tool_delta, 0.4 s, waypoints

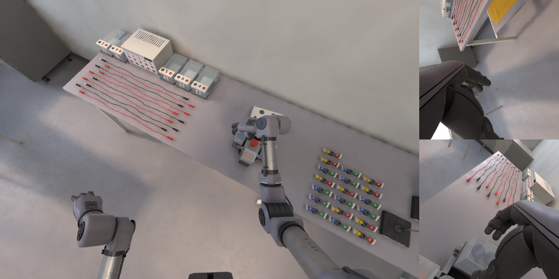R 161 748 314, 0 100 1, -88 0 48, 60, tips 15 9 124, 24 85 125, 5 84 125, -11 40 66, -27 37 59. L -449 655 -41, -68 63 -36, 24 -27 -93, 96, tips 15 12 123, 26 -105 124, 5 -106 125, -16 -106 122, -40 -102 103. Base. Camera 917, 0 93 36, 100 0 0

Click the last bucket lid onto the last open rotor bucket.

R561449447500500500520t500490500i501510500m500510500r500500500l500500500 L500500500 B500500500
